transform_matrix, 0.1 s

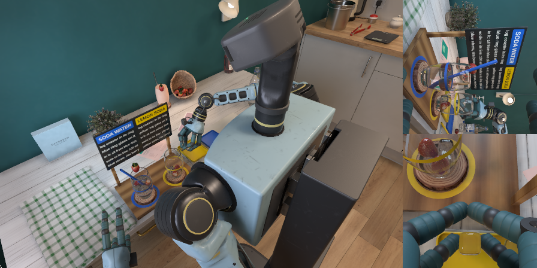R 468 -117 85, 4 60 -80, 100 -6 0, 0, tips 18 -8 128, 19 5 126, -19 16 131, -19 -16 131. L 312 308 166, 86 -51 -7, 3 -8 100, 112, tips 19 66 131, 19 -66 131, -19 -66 131, -19 66 131. Base. Camera -126 384 823, 53 -54 -65, -73 -68 -4
right matrix: 0.043 0.998 0.038 0.468 0.800 -0.057 0.598 -0.117 0.599 0.004 -0.801 0.085; gripper: 0.000; thumb: 0.018 -0.008 0.128; index: 0.019 0.005 0.126; middle: -0.019 0.016 0.131; ring: -0.019 -0.016 0.131
left matrix: 0.512 0.033 0.859 0.312 0.858 -0.079 -0.508 0.308 0.051 0.996 -0.069 0.166; gripper: 0.112; thumb: 0.019 0.066 0.131; index: 0.019 -0.066 0.131; middle: -0.019 -0.066 0.131; ring: -0.019 0.066 0.131
base: 0.000 0.000 0.000

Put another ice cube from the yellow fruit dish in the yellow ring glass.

right matrix: 0.141 0.984 0.110 0.429 0.788 -0.179 0.589 -0.095 0.599 0.004 -0.801 0.146; gripper: 0.002; thumb: 0.018 -0.012 0.130; index: 0.019 0.011 0.129; middle: -0.019 0.010 0.129; ring: -0.019 -0.010 0.129
left matrix: 0.511 0.033 0.859 0.312 0.858 -0.080 -0.508 0.308 0.052 0.996 -0.069 0.166
